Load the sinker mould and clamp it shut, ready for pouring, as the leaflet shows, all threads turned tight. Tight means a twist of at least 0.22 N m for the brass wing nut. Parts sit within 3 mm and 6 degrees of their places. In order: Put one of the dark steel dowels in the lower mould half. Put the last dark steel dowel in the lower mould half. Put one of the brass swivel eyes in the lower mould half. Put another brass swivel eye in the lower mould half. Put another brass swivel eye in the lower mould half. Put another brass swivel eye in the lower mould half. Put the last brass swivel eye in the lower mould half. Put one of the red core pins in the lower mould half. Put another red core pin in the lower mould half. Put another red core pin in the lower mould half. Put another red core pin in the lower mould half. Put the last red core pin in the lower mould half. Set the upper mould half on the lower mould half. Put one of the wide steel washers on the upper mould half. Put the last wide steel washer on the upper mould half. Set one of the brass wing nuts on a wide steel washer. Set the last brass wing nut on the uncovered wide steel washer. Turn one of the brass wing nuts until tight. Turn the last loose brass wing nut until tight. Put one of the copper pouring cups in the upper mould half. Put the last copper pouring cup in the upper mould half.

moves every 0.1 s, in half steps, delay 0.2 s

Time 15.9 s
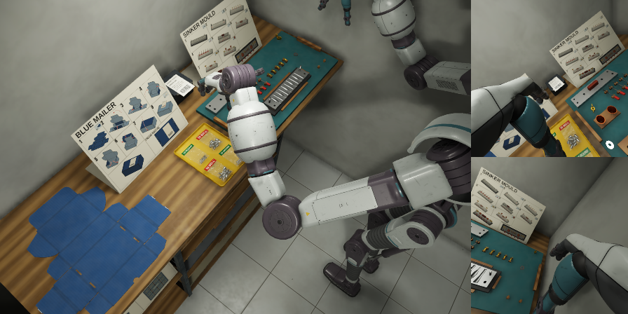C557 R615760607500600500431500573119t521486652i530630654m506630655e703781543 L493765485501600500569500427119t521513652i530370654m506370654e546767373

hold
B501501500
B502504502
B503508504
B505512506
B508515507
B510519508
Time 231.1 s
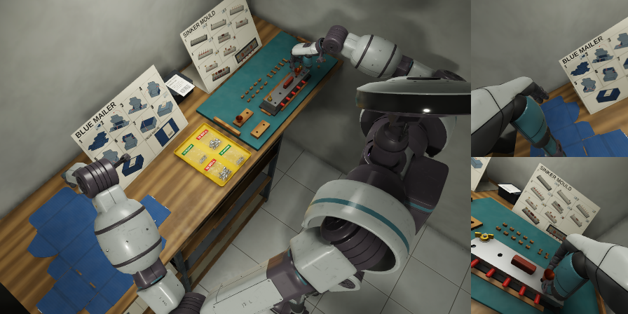C557 R579805568499600501421499561010t522536653i524578655m509556579e702758500 L397765391501600500586500448119t521513652i530370654m506370654e479768297

R500512500
R500510500
R500510500
R500510500
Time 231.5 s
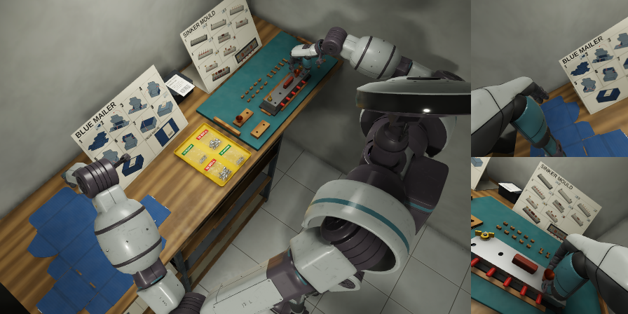C557 R579807568499600501421499561010t522536653i524578655m509556579e702759500 L397765391501600500586500448119t521513652i530370654m506370654e479768297

R500512500
R500508500
hold
hold
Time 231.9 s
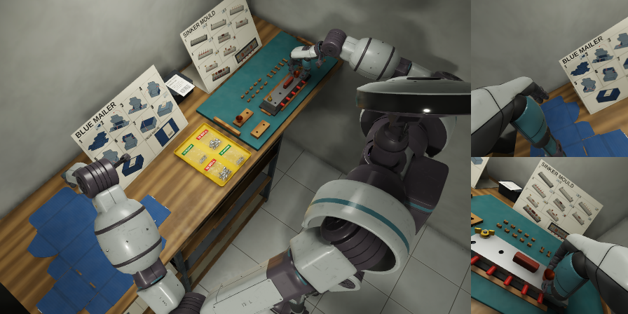C557 R579810568499600500421499561010t522536653i524578655m509556579e701759499 L397765391501600500586500448119t521513652i530370654m506370654e479768297

R500500500502502502500t501505499i500495499
Rt499500500i500499500
Rt500499500i500501500
hold
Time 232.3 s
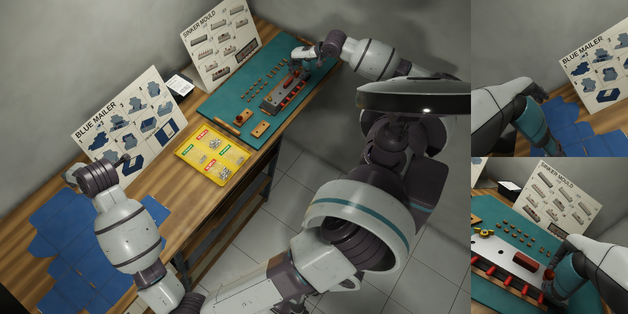C557 R579810568498600501421498561011t521535653i523578655m509556579e702760499 L397765391501600500586500448119t521513652i530370654m506370654e479768297

R500502500t501500500i500501500
Rt500499500
Rt500495500i499505500m500500501
R500496500t500493500i499508500m500499506
R500478500t500495500m500500507
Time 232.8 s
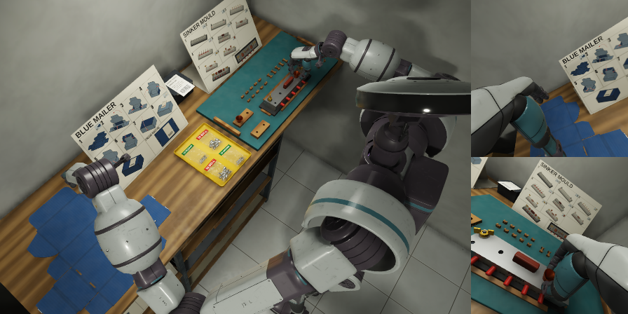C557 R579810568498600501421498561014t521534653i523580655m509556579e702760498 L397765391501600500586500448119t521513652i530370654m506370654e479768297

R498460498t500498500m500500507
R489454489498500498500m499500507
R475462479m499499506e491480524
R454476459m500500503e485486525
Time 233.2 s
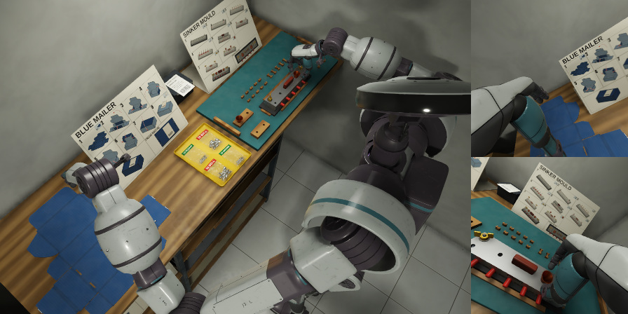C557 R578805568498600501421498561023t521528653i522588655m509555586e702759499 L397765392501600500586500448119t521513652i530370654m506370654e479768297

R437490443m500500502e474492529
R425498434
R424502432
R424502430m500500501
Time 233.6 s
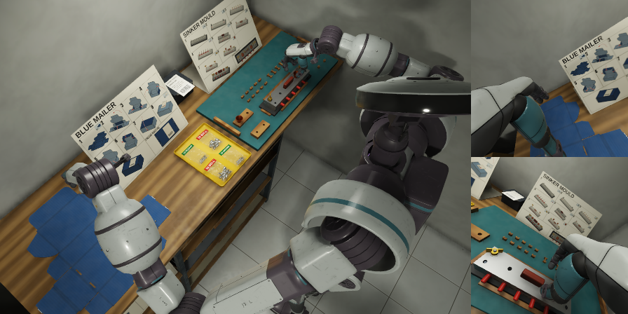C557 R570800559499600501421499562023t521527653i523588655m509554592e698756504 L397765391501600500586499448119t521513652i530370654m506370654e479768297

R424504430
R422502430
R422504430
R422502430
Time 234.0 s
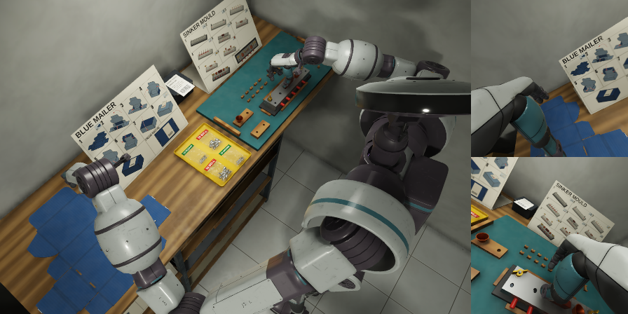C557 R553801544500600501421499562023t521527653i523588655m508554593e688758512 L397765391501600500586499448119t521513652i530370654m506370654e478768297

R424504430
R424502430
R422504430
R422506432
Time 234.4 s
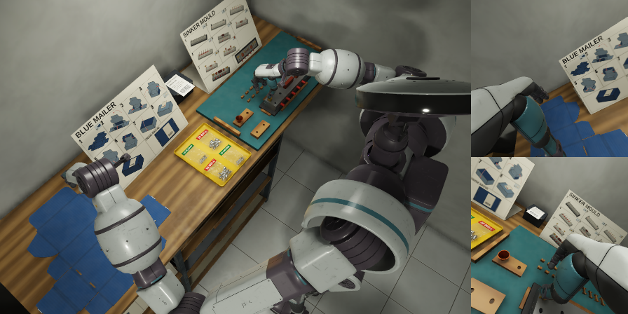C557 R536801529499600501421499562023t521527653i523588655m508554593e671768514 L397765391501600500586499448119t521513652i530370654m506370654e478768297

R425510434
R441526445
R456540460
R477546477
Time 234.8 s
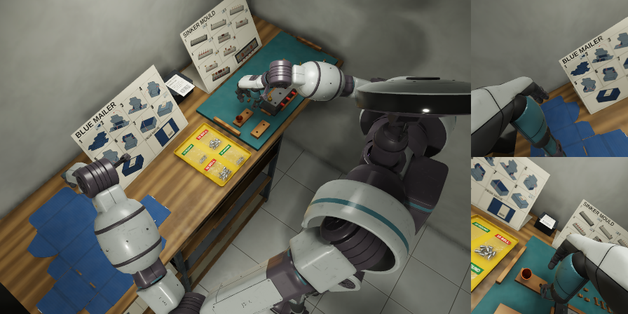C557 R520803515499600500421499562023t521527653i523588655m508554593e651782511 L397765391501600500586499448119t521513652i530370654m506370654e478768297

R492540492
R500526498
R500512500
hold
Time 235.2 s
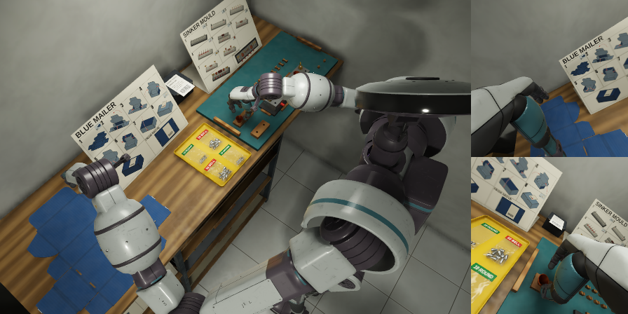C557 R513811509499600500421499562023t521527653i523588655m508554593e645788506 L397765391501600500586500448119t521513652i530370654m506370654e478768297

hold
hold
hold
hold
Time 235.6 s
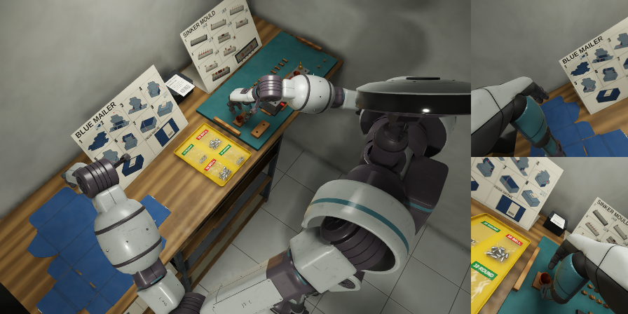C557 R513813509499600500421499562023t521527653i523588655m508554593e646788506 L397765391501600500586500448119t521513652i530370654m506370654e479768297

R500506502
R500512502
R502524500
R500530500502498500500
R500522500
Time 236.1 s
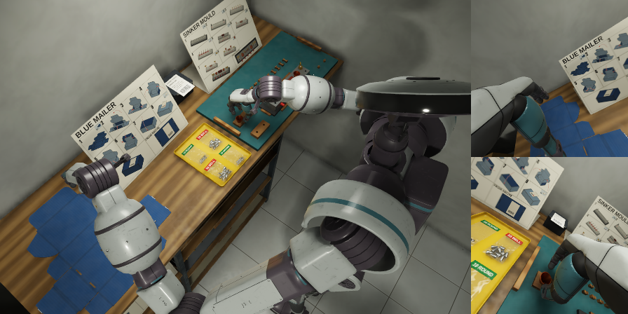C557 R513815509499600500421499562023t521527653i523588655m508554593e646789506 L397765391501600500586500448119t521513652i530370654m506370654e479768297

R500508500500500500500
hold
hold
Rt500501500i500497500
Rt500505500i500494500
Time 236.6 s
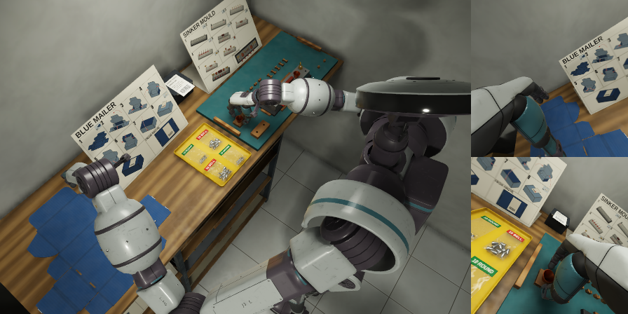C557 R514818509499600501421499561023t521527653i523588655m508554593e647790504 L397765391501600500586500448119t521513652i530370654m506370654e479768297

Ri500494500
Rt500504500i501494500
Rt500504500i501494500
Ri501494500
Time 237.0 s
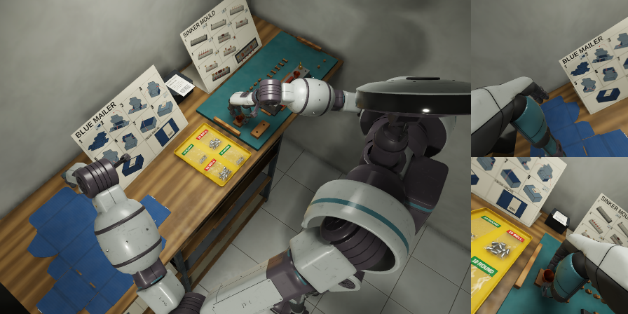C557 R514818509499600501421499561016t521532653i523583655m508554593e647790504 L397765391501600500586500448119t521513652i530370654m506370654e479768297

Rt500501500i500494500
Rt500503499i500495498m500500499
Rt501508498i501492497m500500496
Rt501513497i502490496
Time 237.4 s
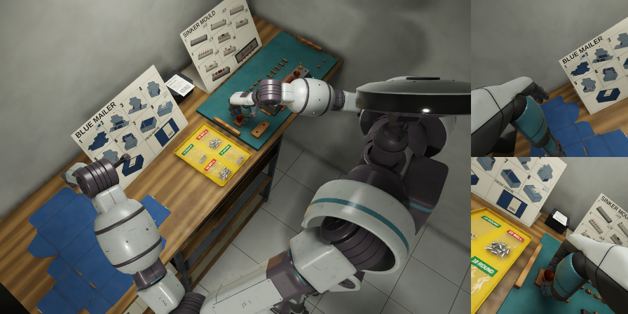C557 R514818509499600501421499561013t521533653i523578656m508554593e647790504 L397765391501600500586500448119t521513652i530370654m506370654e479768297

Rm500500496
Ri501490497m500500496
Rm500500496
Rm500500496
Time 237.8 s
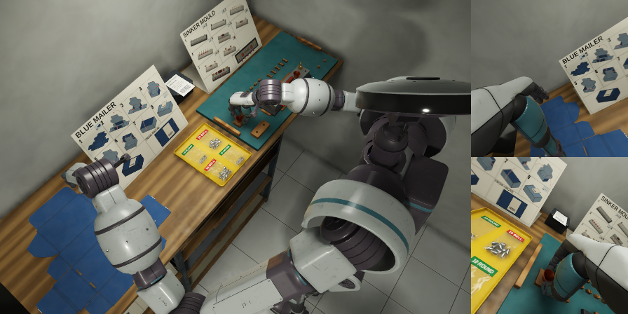C557 R514818509499600501421499561011t521534653i524577654m509554588e647790504 L397765391501600500586500448119t521513652i530370654m506370654e479768297

hold
R500498500m500500496
R500486500
R500472500m500500496
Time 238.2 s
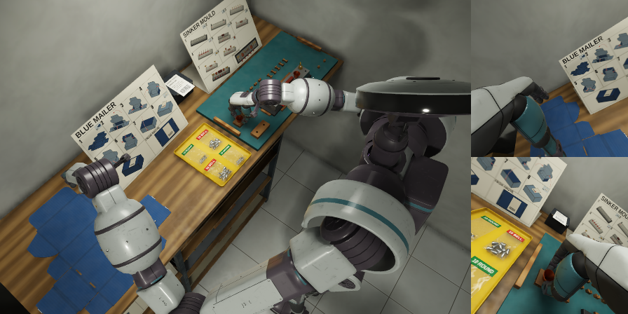C557 R514818509499600501421499561011t521534653i524577654m509555584e647790504 L397765391501600500586500448119t521513652i530370654m506370654e479768297

R504456502
R508446506m500501498
R519438515
R535438526
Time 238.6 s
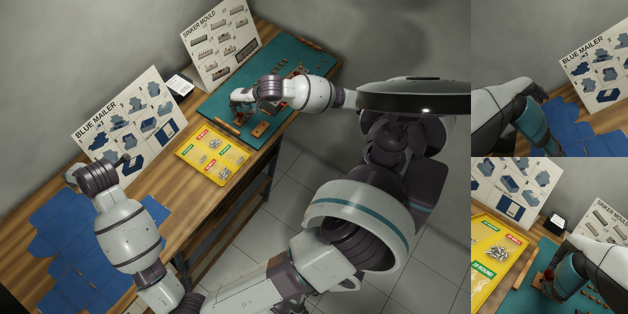C557 R514811509499600501421499561011t521534653i524577654m509555579e647788506 L397765391501600500586500448119t521513652i530370654m506370654e479768297

R556454541
R571472552
R579486556
R581490558
